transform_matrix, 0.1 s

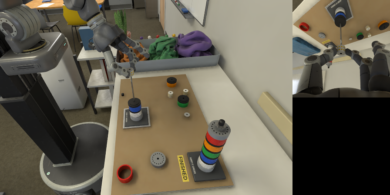R 491 -219 292, 45 -23 -86, 53 85 5, 20, tips 0 -24 175, 30 99 175, 0 20 177, -30 98 175. Base. Camera 520 -766 626, 4 75 -67, 99 -10 -5
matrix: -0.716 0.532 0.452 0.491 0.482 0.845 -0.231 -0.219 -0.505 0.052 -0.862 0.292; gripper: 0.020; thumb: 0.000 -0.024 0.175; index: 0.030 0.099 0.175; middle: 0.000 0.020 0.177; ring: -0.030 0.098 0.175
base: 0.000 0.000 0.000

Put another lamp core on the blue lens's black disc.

matrix: -0.717 0.531 0.452 0.491 0.481 0.846 -0.232 -0.219 -0.505 0.051 -0.861 0.286; gripper: 0.005; thumb: 0.000 -0.012 0.171; middle: 0.000 0.000 0.170
